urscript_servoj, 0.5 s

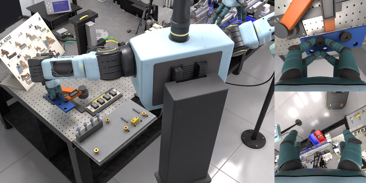R joints 37 119 -11 130 -53 95 120, 290 -347 497, 0 0 -100, 0 100 0, 112, tips 19 -66 131, 19 66 131, -19 66 131, -19 -66 131. L joints 64 60 -94 68 -92 61 -154, 483 448 112, 0 0 -100, -95 -30 0, 18, tips 19 17 130, 19 -17 131, -19 -6 127, -19 7 127. Torso joints 922. Base. Camera -758 396 1180, 71 -22 -67, -30 -95 0
servoj([0.6396, 2.0838, -0.1886, 2.2776, -0.9294, 1.6609, 2.0919]) # right
rq_move(0) # right
set_thumb([0.019, -0.066, 0.131]) # right
set_index([0.019, 0.066, 0.131]) # right
set_middle([-0.019, 0.066, 0.131]) # right
set_ring([-0.019, -0.066, 0.131]) # right
servoj([1.1238, 1.0501, -1.6357, 1.1815, -1.6102, 1.0668, -2.6872]) # left
rq_move(214) # left
set_thumb([0.019, 0.017, 0.130]) # left
set_index([0.019, -0.017, 0.131]) # left
set_middle([-0.019, -0.006, 0.127]) # left
set_ring([-0.019, 0.007, 0.127]) # left
set_torso([0.922])
set_base([0.000, 0.000, 0.0000])

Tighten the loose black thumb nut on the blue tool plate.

servoj([0.6390, 2.0840, -0.1875, 2.2781, -0.9290, 1.6609, 2.0928]) # right
servoj([1.1231, 1.0435, -1.6318, 1.1658, -1.6066, 1.0704, -2.8020]) # left
rq_move(217) # left
set_thumb([0.019, 0.018, 0.130]) # left
set_index([0.019, -0.018, 0.131]) # left
set_middle([-0.019, -0.007, 0.127]) # left
set_ring([-0.019, 0.008, 0.127]) # left
set_base([0.000, 0.000, 0.0003])
